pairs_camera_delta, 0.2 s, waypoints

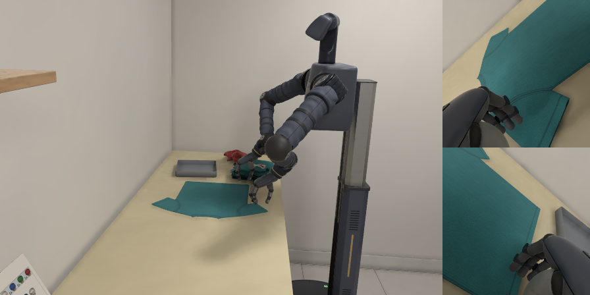R 117 154 2159, -3 97 24, -99 -5 10, 32, tips 15 24 124, 21 70 126, 4 70 126, -13 71 122, -28 73 109. L 176 230 1861, -3 97 24, 99 5 -10, 32, tips 15 -23 124, 21 -70 125, 4 -70 125, -13 -71 122, -28 -73 109. Base. Camera 726, 3 -97 -24

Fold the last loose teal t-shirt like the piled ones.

R: position x=+0 y=+12 z=+4 rotation rx=+0.0 ry=-0.1 rz=+0.0 grip=+1 thumb thumb_x=+0 thumb_y=+0 thumb_z=+0 index index_x=+0 index_y=+0 index_z=+0 middle middle_x=+0 middle_y=+0 middle_z=+0 little little_x=+0 little_y=+0 little_z=+0 | L: position x=+0 y=+12 z=+4 rotation rx=+0.1 ry=+0.0 rz=+0.0 grip=-1 thumb thumb_x=+0 thumb_y=+0 thumb_z=+0 index index_x=+0 index_y=+0 index_z=+0 middle middle_x=+0 middle_y=+0 middle_z=+0 ring ring_x=+0 ring_y=+0 ring_z=+0 little little_x=+0 little_y=+0 little_z=+0 | base forward=+0 left=+0 turn_left=+0.0
